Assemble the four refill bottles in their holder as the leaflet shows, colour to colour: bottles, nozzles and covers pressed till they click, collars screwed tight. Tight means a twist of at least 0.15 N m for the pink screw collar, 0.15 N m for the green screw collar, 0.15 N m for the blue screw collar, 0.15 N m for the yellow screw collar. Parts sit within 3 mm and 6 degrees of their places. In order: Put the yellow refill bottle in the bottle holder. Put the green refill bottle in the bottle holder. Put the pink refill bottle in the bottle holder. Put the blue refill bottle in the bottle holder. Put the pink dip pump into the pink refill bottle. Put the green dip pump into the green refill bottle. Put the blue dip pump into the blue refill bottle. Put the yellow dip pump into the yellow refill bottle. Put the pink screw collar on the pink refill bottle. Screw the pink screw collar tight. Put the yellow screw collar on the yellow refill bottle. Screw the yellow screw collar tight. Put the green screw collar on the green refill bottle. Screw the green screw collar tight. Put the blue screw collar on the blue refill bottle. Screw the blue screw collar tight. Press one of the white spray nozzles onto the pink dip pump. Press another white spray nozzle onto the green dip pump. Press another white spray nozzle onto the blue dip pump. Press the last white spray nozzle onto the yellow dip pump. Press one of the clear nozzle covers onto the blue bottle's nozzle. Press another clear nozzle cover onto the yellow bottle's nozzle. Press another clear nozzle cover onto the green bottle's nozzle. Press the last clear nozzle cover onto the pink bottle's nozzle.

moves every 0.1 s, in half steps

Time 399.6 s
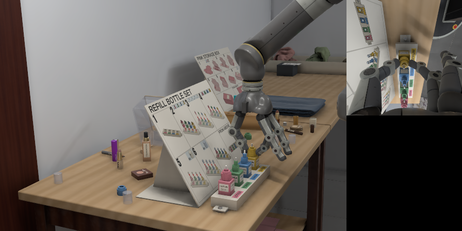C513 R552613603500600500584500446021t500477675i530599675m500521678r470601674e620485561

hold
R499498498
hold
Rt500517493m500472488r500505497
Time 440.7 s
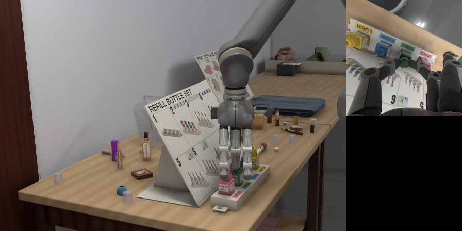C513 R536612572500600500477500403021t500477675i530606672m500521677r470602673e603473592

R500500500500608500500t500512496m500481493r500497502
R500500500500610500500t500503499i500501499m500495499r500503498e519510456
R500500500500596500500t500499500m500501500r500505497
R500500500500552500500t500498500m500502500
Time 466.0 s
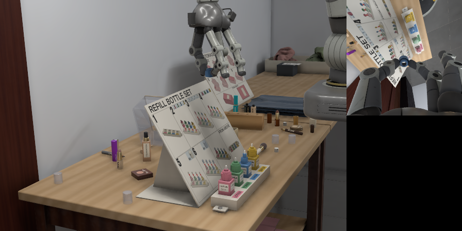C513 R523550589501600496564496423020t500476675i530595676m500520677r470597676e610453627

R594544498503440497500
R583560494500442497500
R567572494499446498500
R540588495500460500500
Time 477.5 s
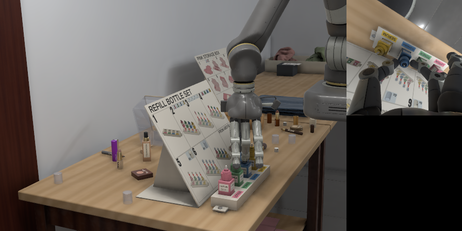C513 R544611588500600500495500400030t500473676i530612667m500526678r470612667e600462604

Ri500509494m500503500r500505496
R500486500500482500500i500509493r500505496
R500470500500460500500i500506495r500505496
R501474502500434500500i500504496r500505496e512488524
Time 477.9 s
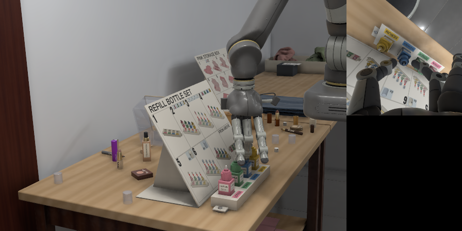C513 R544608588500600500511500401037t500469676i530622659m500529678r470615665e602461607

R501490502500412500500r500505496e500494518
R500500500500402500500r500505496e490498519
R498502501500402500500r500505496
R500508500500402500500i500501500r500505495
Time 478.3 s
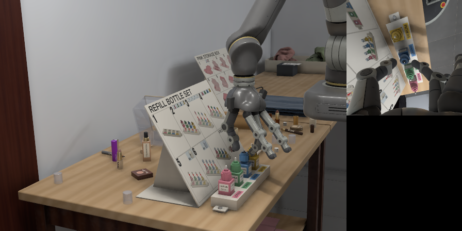C513 R544607588500600500574500433037t500469676i530624657m500529678r470620661e600460611

R500518500500402500500t500502500m500498500r500505496
R500522500500424500500t500505500m500495500
R500518500500454500500
R501510502500480500500t500504500m500495500
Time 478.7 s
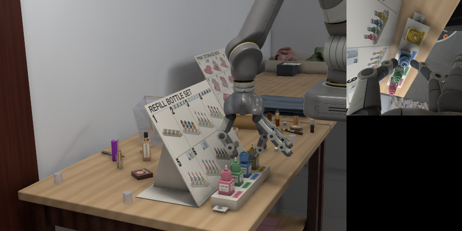C513 R544611588500600500599500484030t500472676i530625657m500525678r470622659e595461613

R500502500498494501500t500504500m500495500
Rt500504500m500495500
Rt500504500m500501500
R500500500500502500500t500502499m500495498
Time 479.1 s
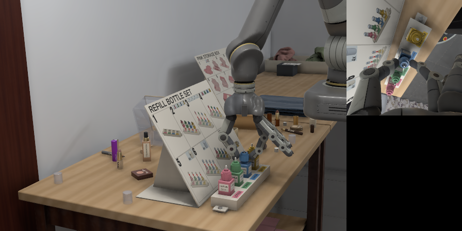C513 R544611588500600500599500487025t500475676i530625657m500523679r470623659e595461614

R500500500500520500500t500509497i500497503m500483494r500499501
R502500499500544500500t500515494i500493506m500473489r500495504e509502482
R500498500500572500500t500518493i500492507m500471487r500492507
R499498498500596500500t500518493i500492506r500491507
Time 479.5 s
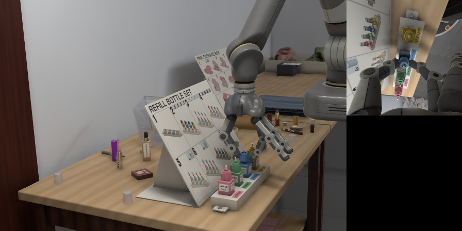C513 R544611588500600500589500455021t500476675i530619662m500521678r470618663e597461611

R499500498500606500500t500518493i500492506m500472488r500492506
R500498500500608500500t500515494m500476490r500494504e516504469
R500498500500610500500t500506498i500501500m500490497r500501500
R500500500500606500500t500499500i500505496m500501500r500505496
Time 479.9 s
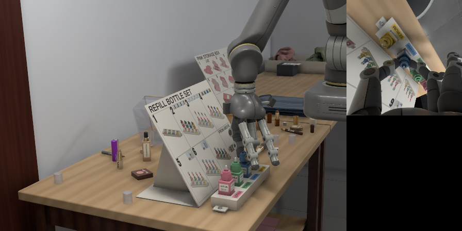C513 R544611588500600500526500404022t500476675i530613667m500521678r470610669e600462605

R498498501500570500500t500498500m500502500
R498498501500524500500t500497500i500503498m500503500r500503498
R500500500t500496500m500503500
Rt500494500i500506495m500506500r500504497
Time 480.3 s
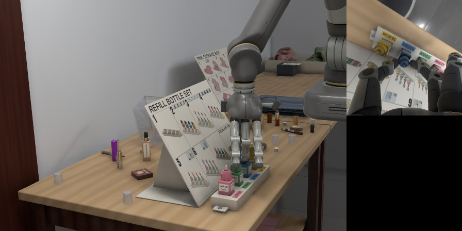C513 R544611588500600500495500400028t500473675i530616665m500524678r470616665e601462603

Rt500496500i500507494r500506495
R501496502500494500500t500497500i500506494r500507494
R501480502500474500500i500505496r500505495
R500470500500450500500i500503497r500503497e516488523
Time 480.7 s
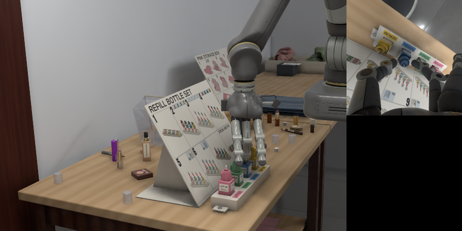C513 R544609588500600500504500400037t500469676i530622659m500529678r470622659e602461605

R500480500500424500500r500502498e505492522
R500494500500408500500i500501499e492496522
R498500501500402500500r500501499
R501504502500400500500
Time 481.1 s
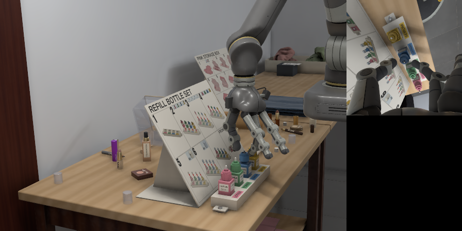C513 R544607588500600499565500424038t500469676i530625657m500529678r470624657e601460610

R500512500500400500500
R500520500500410500500t500504500m500495500
R500520500500438500500
R500514500500464500500t500504500m500495500
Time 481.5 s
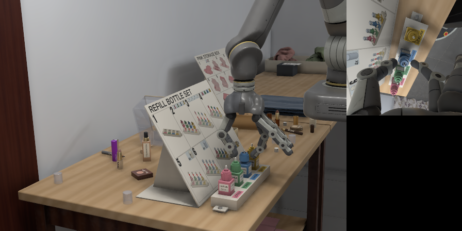C513 R544610588500600500598500480032t500471676i530625657m500526678r470624657e596461613

R500506500t500504500m500495500
R500502500500498500500t500504500m500495500
Rt500504500m500495500
Rt500504501m500501500
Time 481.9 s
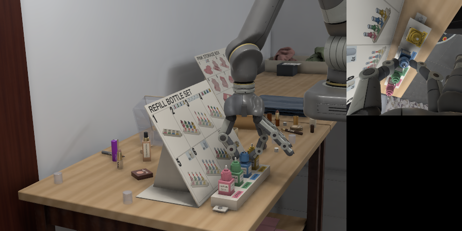C513 R544611588500600500599500487024t500475676i530625657m500522678r470624657e595461613

R500500500500508500500t500503499i500499501m500493497r500499501e506500492
R500500500500528500500t500510496i500493506m500481493r500496504e510500487
R500500500500554500500t500516493m500471488r500493506
R500500500500582500500t500517493i500492506m500471488r500492506
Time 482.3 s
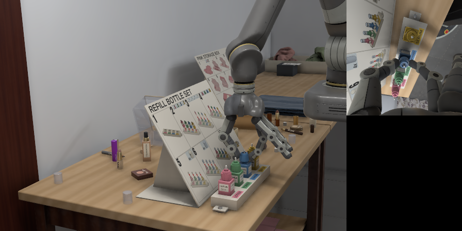C513 R544611588500600500594500465021t500476675i530620661m500521678r470621660e597462611

R500500500500602500500t500518493i500492506r500492506
R500500500500608500500i500492506r500492506e517502470
R500498500500608500500t500512496i500496503m500481493r500496503
R500498500500608500500t500503499i500503498m500495499r500502498
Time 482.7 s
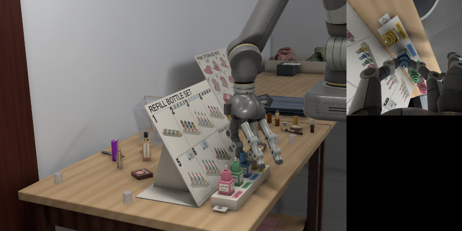C513 R544611588500600499539499408021t500476675i530612667m500520678r470612667e600462605

R500500500500594500500t500499500i500505496m500501500r500505496
R500500500500552500500t500498500m500502500
Rt500497500m500503500
Rt500495500i500502498m500506500r500502499
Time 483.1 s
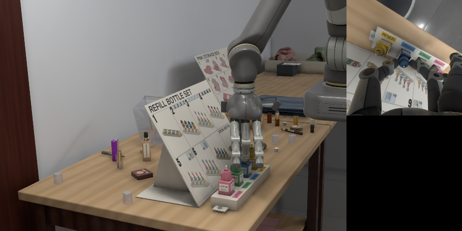C513 R544611588500600499495499400026t500474676i530616664m500523678r470616663e601463602

Rt500493500i500505496m500506500r500505497
Rt500496500i500506495r500506496
R500490500500488500500i500506496r500505496e507496499
R500474500500468500500i500504497
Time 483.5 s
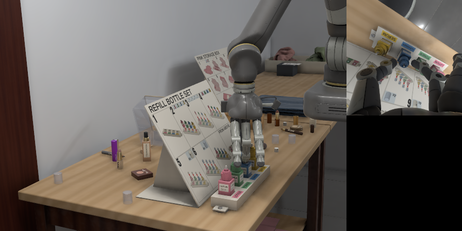C513 R544610588500600499499499400037t500469676i530622659m500529678r470622659e602462602

R500472500500442500500r500502498
R500484503501418502500i500501499
R498496501501404502500
R500500500502400499500r500503497e488498517
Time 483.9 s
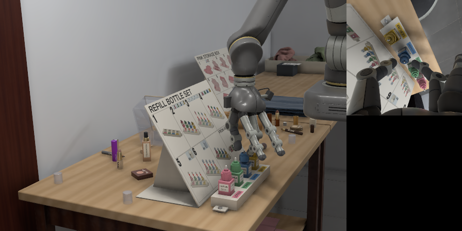C513 R544607588499600500555500416037t500469676i530624657m500529678r470622659e602460609

R500506500500400500500
R500516500500400500500
R501522502500418500500t500505500m500495500r500502498
R500520500500446500500
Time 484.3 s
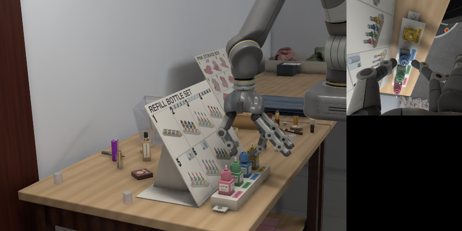C513 R544610588500600500597500474036t500469676i530625657m500528678r470622659e597461612

R502512499500472500500m500495500
R500504500t500505500m500494500r500503497
Rt500505500m500495500
R500500500500500500500m500499500
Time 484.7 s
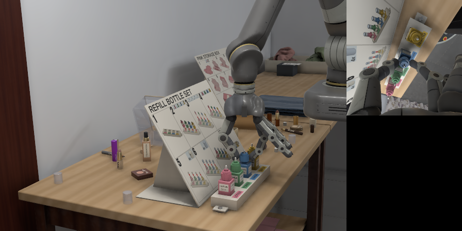C513 R544611588500600500599500486025t500475676i530625657m500523679r470621660e596461612

Rt500503499i500499501m500493498
R500500500500514500500t500509496i500494505m500482493r500500499
R500500500500536500500t500516494i500493506m500472488r500497503e510502487
R500500500500562500500t500518493i500492506m500470487r500494505
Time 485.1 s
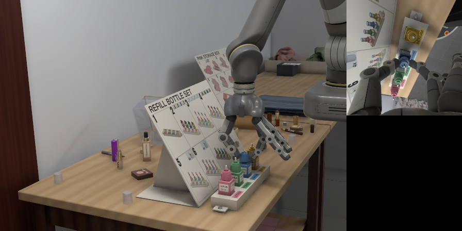C513 R544611588500600500595500468021t500476675i530619662m500521678r470617664e596462611

R500498500500590500500t500518493i500492506r500494505
R498498501500606500500i500492506r500493505e516502472
R500500500500608500500i500492505r500494504
R500500500500608500500t500509497i500498501m500485495r500499500
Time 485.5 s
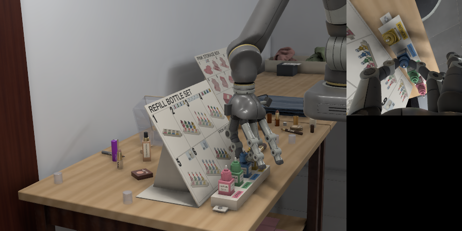C513 R544612588500600500542500409021t500476675i530609668m500521678r470609669e599462605

R501498502500608500500t500499500i500505497m500499500r500504497e519506469
R501498502500584500500t500498500m500501500
R500500500500538500500t500497500m500502499
Rt500497500m500503500
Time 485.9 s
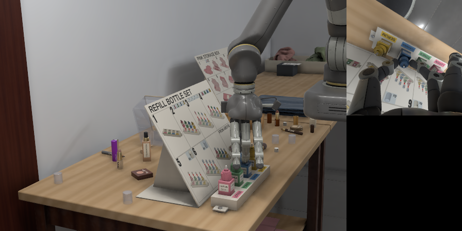C513 R544611588500600499494499400027t500473676i530616665m500523678r470614666e602463600

Rt500494500i500502498m500507500r500504497
Rt500495500i500505495r500507495
Rt500497500i500507494r500508493
R500486500500484500500i500507494r500506495
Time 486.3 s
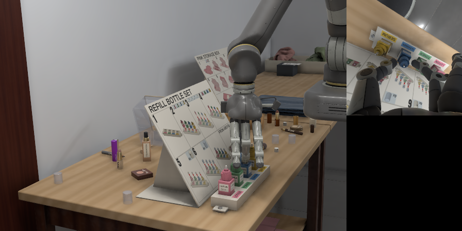C513 R544611588500600500497500400038t500469676i530621660m500529678r470619662e602463600

R500470500500464500500r500505496
R501474502500442500500
R501490502500422500500
R500500500500414500500i500501499r500503497e493496516
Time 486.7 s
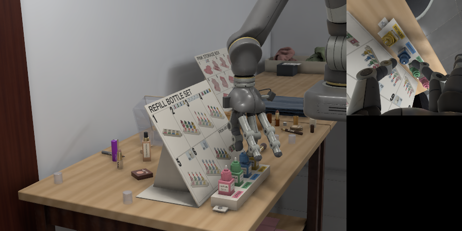C513 R544607588500600499545499411038t500469676i530624657m500530678r470622659e603460607

R500500500500412500500
R500508500501412502500
R498518501500414500500t500502500m500497500
R500522500500434500500t500505500m500494500
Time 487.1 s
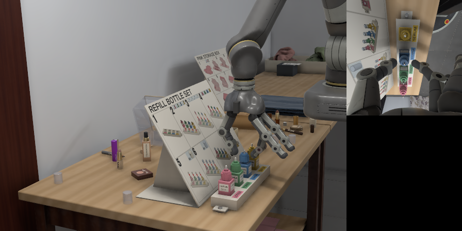C513 R544610588500600500590500457036t500469676i530625657m500528678r470622659e599461610

R500518500500460500500
R503510500500482500500t500505500m500494500r500503497
Rt500505500m500494500
Rt500505500m500494500
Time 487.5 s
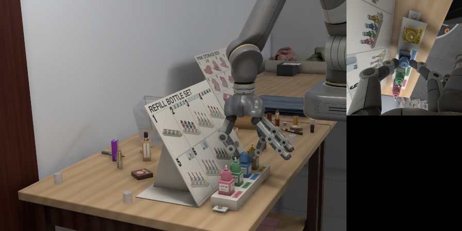C513 R544611588500600500595500469024t500475676i530625657m500522679r470621660e597462610

R500498500500500500500t500501500m500499499
Rt500505498i500498502m500490496r500502498
R500500500t500512495i500494505m500479491r500499501
Rt500519492i500493506m500470486r500495504
Rt500518493i500492506m500471487r500493506
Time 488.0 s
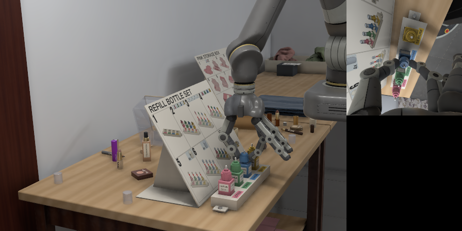C513 R544612588500600500595500470021t500477675i530620661m500521678r470619662e597462610

Ri500492506r500492506
Ri500492506r500493505
Ri500492505r500495503
Ri500492505r500499501
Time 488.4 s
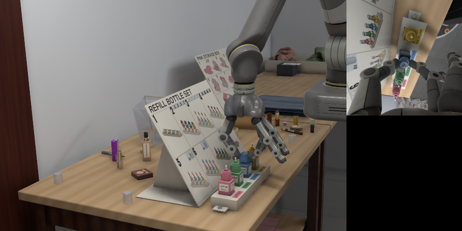C513 R544612588500600500595500469021t500477675i530610668m500520678r470607671e597462610

Ri500492505
R500498500500502500500i500492505r500503498
R500498500500518500500i500492504
R500498500500542500500i500493503e509502485
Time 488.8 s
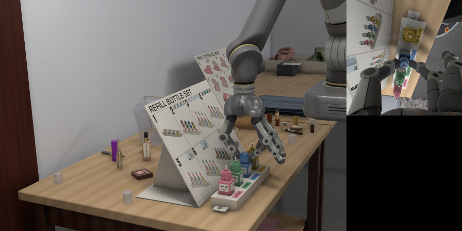C513 R544612588500600500593500464020t500477675i530601674m500520678r470606672e597462610

R500500500500572500500i500494502
R500500500500596500500
R500498500500606500500e519504469
R500498500500608500500t500515494m500476490
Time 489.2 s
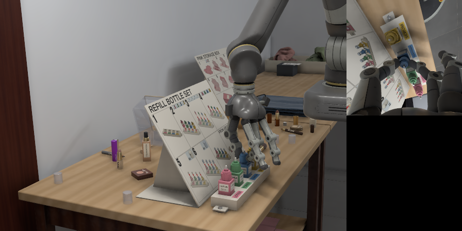C513 R544612588500600500550499413020t500477675i530595676m500520678r470605672e600463604

R500500500500594500500t500506498m500489497r500501499
R500500500500572500500t500499500m500501500r500501500
R500498500500542500500t500498500m500502500
Rt500497500m500503500r500502499
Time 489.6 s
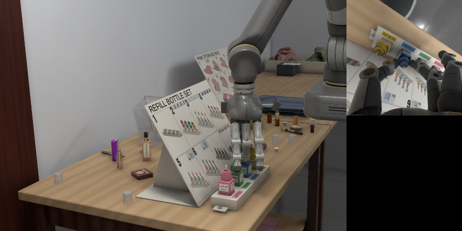C513 R544612588500600499498499400024t500475675i530594676m500522678r470604673e602463600

Rt500497500m500503500
Rt500494500i500512494m500506500r500508495
Rt500496500i500520489r500510493
R500496500500496500500t500497500r500513490
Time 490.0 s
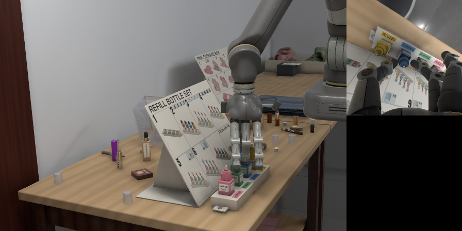C513 R544612588500600499495499400035t500470676i530605671m500528678r470611668e602463600

R500482500500480500500i500517489r500512491
R501470502500458500500i500512491m500501500r500509492e517486520
R501478502500436500500i500508493r500505495
R500494500501420502500i500503497r500504497
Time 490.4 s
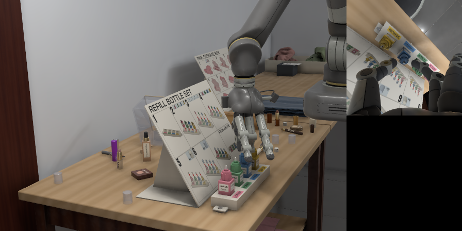C513 R544607588500600499526499403037t500469676i530621661m500529678r470622659e604461604

R498500501501412502500i500505496
R500502500500412500500i500505496
R500512500500412500500i500504496e480504511
R500520500500418500500t500504500m500495500e478508502
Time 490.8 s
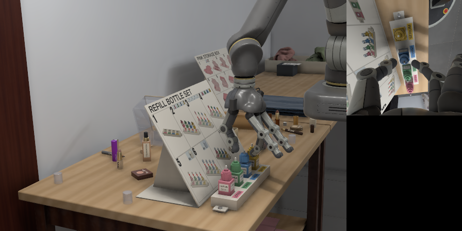C513 R544607588500600500576500435037t500469676i530624658m500529678r470625657e601461609

R500520500500442500500i500501499
R500514500500468500500t500504500m500495500
R500508500500486500500t500504500m500495500
Rt500504500m500495500
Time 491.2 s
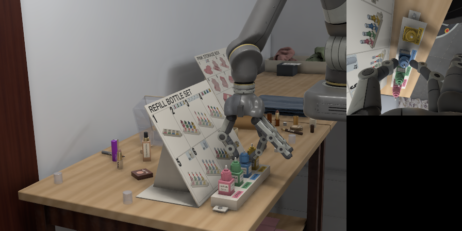C513 R544612588500600500595500470027t500473675i530622659m500524678r470624657e597462609

Rt500504501m500495500
Rt500499500m500498499
Rt500506497i500500499m500487495r500497502
Rt500514494i500497503m500477490r500494505
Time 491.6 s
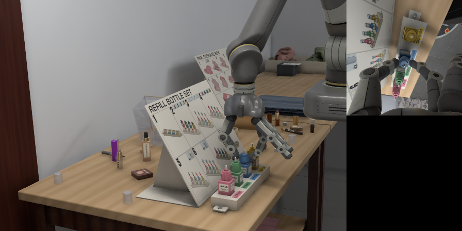C513 R544612588500600500595500470024t500475676i530622660m500522678r470623658e597462609

Rt500518493i500493505m500471487r500493506
Ri500493505r500492506
Ri500492506r500492506
Ri500492505r500492506
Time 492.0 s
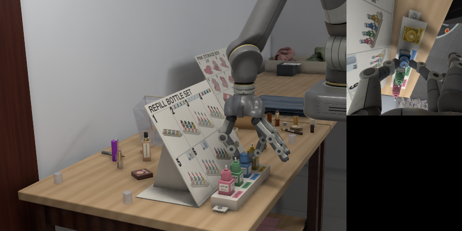C513 R544612588500600500595500469021t500476675i530613666m500521677r470614665e597462609

Ri500492505r500492505
Ri500493504r500492505
Ri500492504r500492505
Ri500493504r500492505
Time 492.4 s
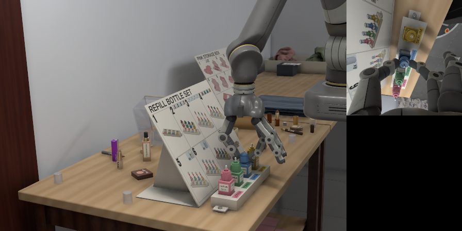C513 R544612588500600500595500469021t500476675i530603672m500521677r470605672e597462609

R501498502500506500500i500494503
R501498502500526500500i500495502
R500500500500550500500
R500500500500578500500
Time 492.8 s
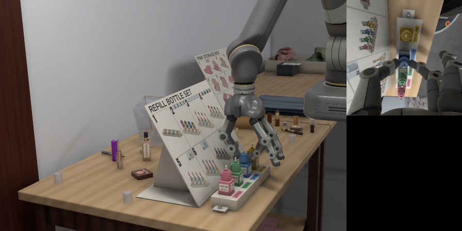C513 R544612588500600500587500450021t500476675i530596676m500520677r470599675e598462607

R500498500500600500500i500499501e518504472
R500500500500608500500
R500500500500604500500t500512496i500499500m500480492
R500498500500588500500t500504499m500494498
